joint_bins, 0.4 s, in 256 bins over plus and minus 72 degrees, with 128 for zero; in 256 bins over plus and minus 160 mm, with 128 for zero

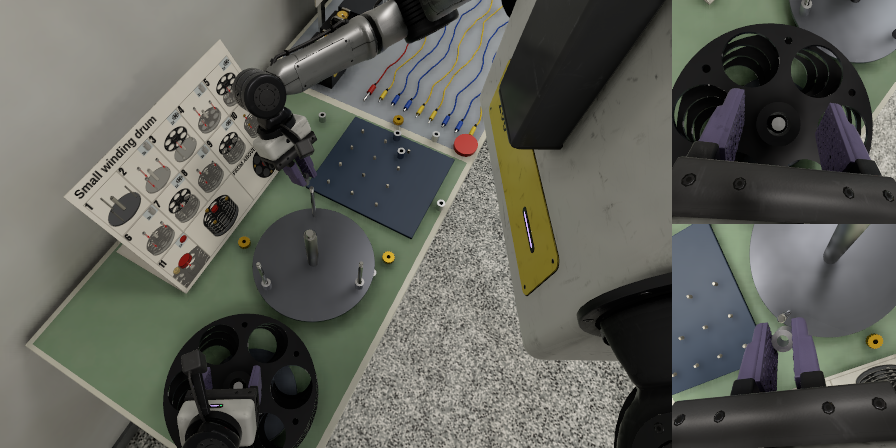R joints 8 43 -33 106 69 -94 79, 319 -247 177, -37 34 -87, 68 73 0, 17. L joints 18 39 -48 100 77 -54 121, 407 126 175, 4 -71 -71, -100 -4 -1, 64. Torso joints 564. Base. Camera 243 225 880, 1 -46 -89, -100 -1 -1

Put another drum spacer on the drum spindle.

125 127 126 129 125 130 129 0 128 128 128 128 128 128 128 174 128 128 128 128
